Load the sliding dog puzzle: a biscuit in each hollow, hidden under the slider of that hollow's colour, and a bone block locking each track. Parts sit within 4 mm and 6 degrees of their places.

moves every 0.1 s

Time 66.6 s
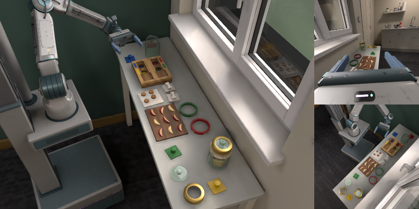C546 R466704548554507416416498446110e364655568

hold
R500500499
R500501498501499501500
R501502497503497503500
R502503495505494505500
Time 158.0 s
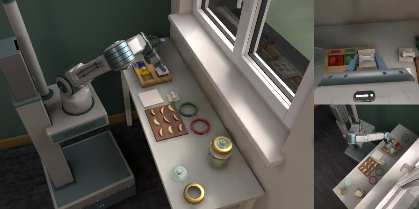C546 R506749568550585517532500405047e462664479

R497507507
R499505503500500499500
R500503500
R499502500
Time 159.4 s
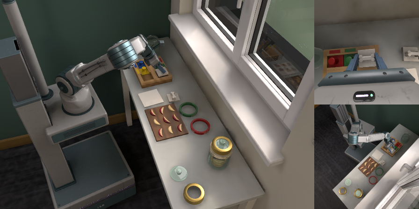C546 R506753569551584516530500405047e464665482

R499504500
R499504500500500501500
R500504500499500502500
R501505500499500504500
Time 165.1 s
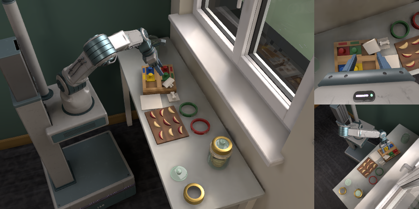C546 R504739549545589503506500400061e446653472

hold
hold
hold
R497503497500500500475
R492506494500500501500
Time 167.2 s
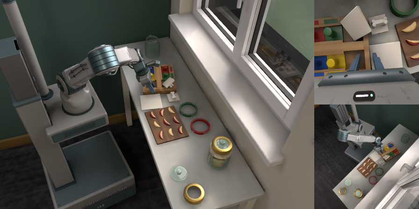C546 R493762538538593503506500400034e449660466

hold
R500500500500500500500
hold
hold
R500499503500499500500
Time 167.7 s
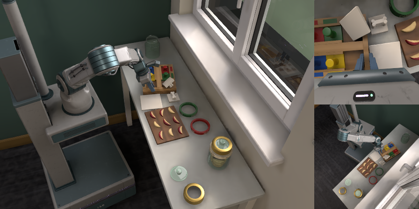C546 R493762538537593502506500400015e449660466

R499499505500497500500
R498499510500495500500
R497499514500493500500
R496499518500490500500e508505503
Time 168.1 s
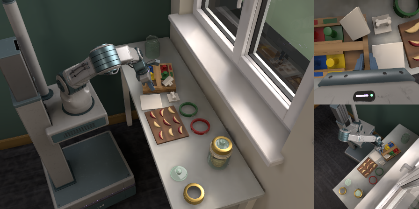C546 R492762540537593503509500400015e450659468

R496499519500489500500
R496499519500489500500
R495499520501489500500
R495499519501489500500
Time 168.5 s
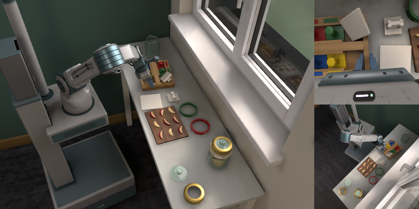C546 R491762547537593508521500402015e453661470

R495499517500489500500
R496499514500491501500
R497499511500493501500
hold
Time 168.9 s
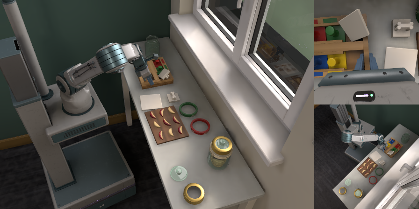C546 R490762551536593510528500404015e455661472

R498499505501496500500
hold
R498499502500497500519
hold
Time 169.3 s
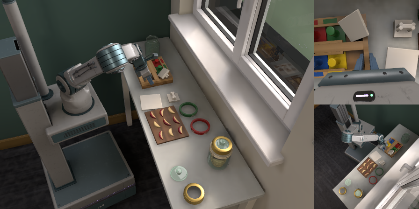C546 R490762552535593511530500405031e456662472

hold
hold
hold
hold
R500496500
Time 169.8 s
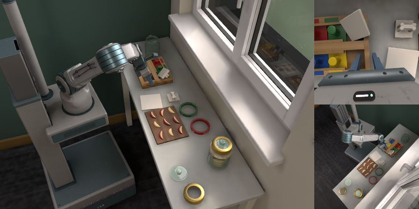C546 R490762553535593512531500405034e455662472

R500491500e495498496
R500488500
R499489500
R497492502
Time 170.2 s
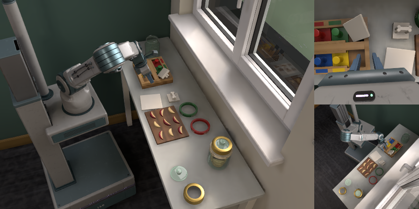C546 R490757553535593512531500405034e453660471

R496495505
R494499512
R492501518
R491502522e513499520
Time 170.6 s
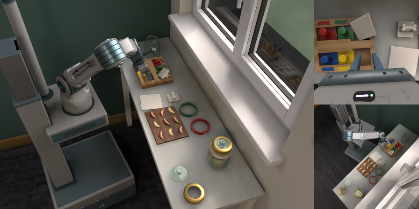C546 R487757557535593512531500405034e454659475

R491502522e513500520
R493502519e510500517
R495501514e507500514
R497500509
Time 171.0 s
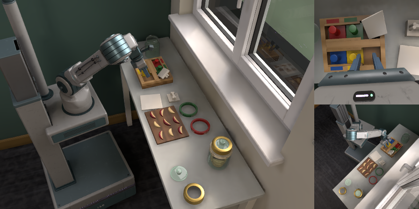C546 R484757565535593512531500405034e458659482

R498500506
R499500504
R500500503
hold
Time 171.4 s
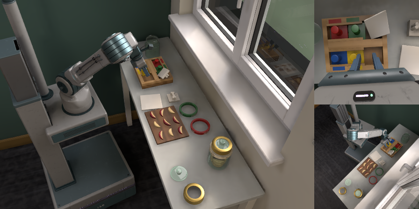C546 R484757566535593512531500405034e459659484

R500499501
R500498499
R501496497
R501493496
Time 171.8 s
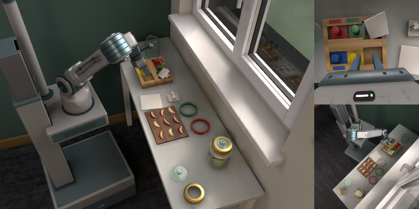C546 R484757566535593512531500405034e459658483

R500490497
R500484496
R501478494
R507477484e483497478
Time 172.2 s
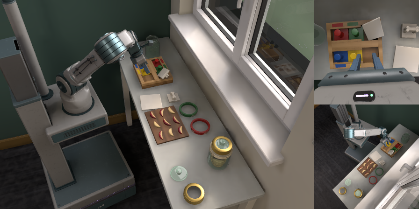C546 R484749564535593512532500405034e454656480

R513482475500501499527e483502471
R520489465500503499500e483506467
R523495461500504499500e483508466
R527499457500504499500e484511466
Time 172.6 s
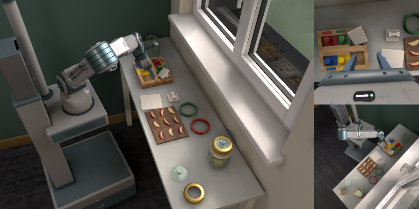C546 R493745549537592511528500404061e447658467

R530501456501503499500
R533505459500504499500
R535509463500504499500
R533512470500503499500e502516486
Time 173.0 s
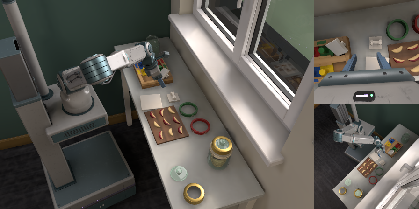C546 R506748533538592509523500403061e443663457

R529512476500503499500e505516488
R522510484
R515507490500502499500
R508504495
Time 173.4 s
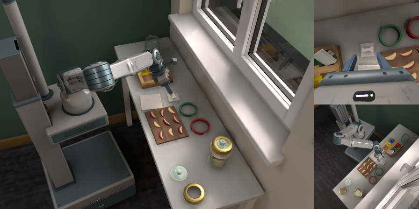C546 R514751527539592509520500402061e445668453

R504502497
hold
hold
hold
R502503501
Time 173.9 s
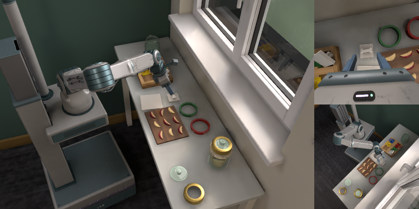C546 R515752526540591508520500402061e445669453

R504508501
R507514502
R508518502
R509520502
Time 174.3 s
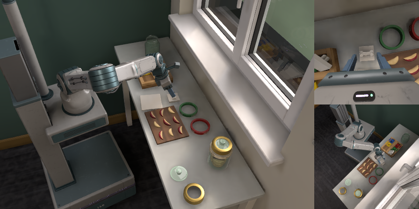C546 R517757527540591508520500402061e449671454

R509520502e514513501
R507516501e512512501
R505512501e509509501
R503507501
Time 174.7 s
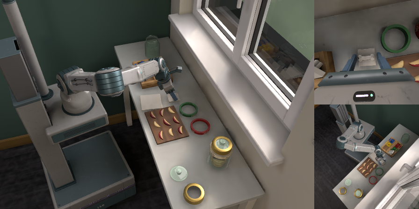C546 R520764527540591508520500402061e454675455

hold
hold
R500500500
R500500500500500500479
hold
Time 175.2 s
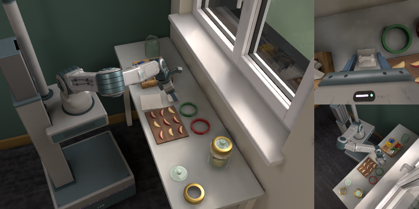C546 R521764528540591508520500402061e454676455

hold
hold
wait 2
R500497500500500500504
R500493500
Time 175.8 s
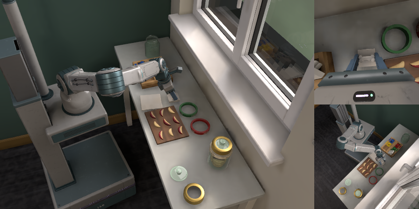C546 R521764528540591508520500402047e454676455

R499488500
R498485501
R495479502500500499500
R491474504500499499500e487487499
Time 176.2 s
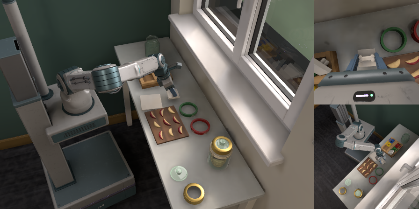C546 R519757528540591508520500402047e451672455

R484470509500498499500e484485500
R478468516500497498500e483482503
R471474525500497498500
R466482532501497498500
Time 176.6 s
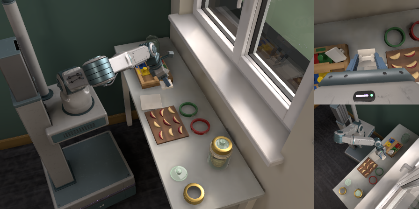C546 R509745536542590510524500403047e445665457

R464492536
R463497538501498498500e504484522
R464500538500498498500e508486524
R466502537501497499500
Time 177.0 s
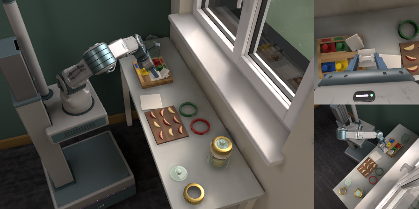C546 R497744549544589512526500403047e445657465

R471507532501497499500
R477512526
R486515517500498499500
R494515509
